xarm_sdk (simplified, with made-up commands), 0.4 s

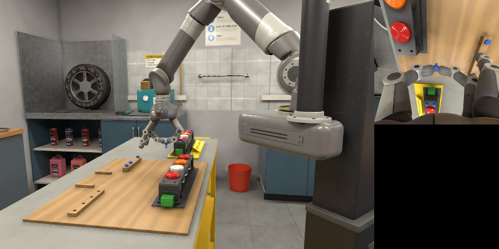R 570 177 126, -3 -3 -100, 67 74 -4, 8, tips 0 -18 158, 30 98 175, 0 13 160, -30 98 176. Base. Camera -387 689 369, 83 -54 -15, -55 -84 -1
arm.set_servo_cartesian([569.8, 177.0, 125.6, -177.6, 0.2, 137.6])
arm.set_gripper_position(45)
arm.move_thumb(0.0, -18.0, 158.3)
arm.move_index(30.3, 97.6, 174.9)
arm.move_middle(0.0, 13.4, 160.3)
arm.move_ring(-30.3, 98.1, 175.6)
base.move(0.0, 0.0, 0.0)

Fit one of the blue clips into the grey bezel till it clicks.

arm.set_servo_cartesian([492.8, 123.2, 120.6, -177.0, -0.1, 137.6])
arm.set_gripper_position(0)
arm.move_thumb(0.0, -8.4, 152.9)
arm.move_index(30.3, 94.4, 176.7)
arm.move_middle(0.0, -0.7, 152.8)
arm.move_ring(-30.3, 95.5, 175.4)
